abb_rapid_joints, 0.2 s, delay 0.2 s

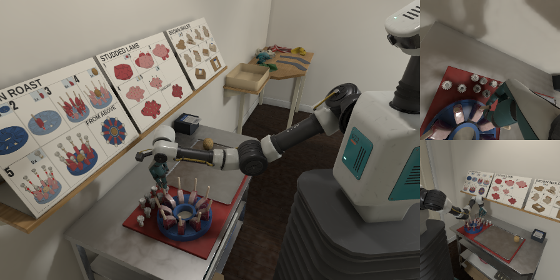R joints 45 7 56 -5 -92 45, 579 -318 137, -27 30 -91, 57 -71 -41, 0, tips 15 36 124, 16 57 125, 7 44 67, -10 42 60, -21 40 54. Torso joints 444. Base. Camera 507 515 884, -11 -83 -54, -99 11 3
MoveAbsJ [44.6,7.4,55.9,-4.8,-92.2,45.2], vmax, fine, tool0;
g_MoveTo 0.0;
Set_thumb [14.6,36.2,124.3];
Set_index [16.0,56.6,125.2];
Set_middle [6.6,44.3,67.1];
Set_ring [-9.9,41.7,59.7];
Set_little [-21.1,40.2,53.9];
Set_torso [443.6];
Set_base [0.0,0.0,0.0];

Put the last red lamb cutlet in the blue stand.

MoveAbsJ [43.2,7.8,56.1,-4.4,-90.9,45.3], vmax, fine, tool0;
Set_thumb [14.7,41.5,122.7];
Set_index [16.4,51.9,123.7];
Set_middle [6.5,44.2,66.9];
Set_ring [-10.0,41.9,59.6];
Set_little [-20.7,40.2,53.7];
Set_base [0.2,-0.1,0.0];
